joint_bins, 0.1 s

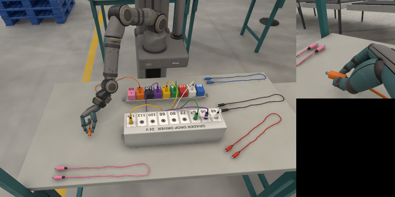R joints 48 59 19 89 22 -29 24, 586 -332 46, 72 5 -69, 13 -99 6, 3, tips 15 29 105, 13 50 106, 6 38 52. Torso joints 582. Base. Camera 1088 -101 748, -69 4 -72, 7 100 -1

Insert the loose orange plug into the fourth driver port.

128 124 128 130 129 131 127 0 129 130 127 128 127 128 128 128 128 128 128 128 128
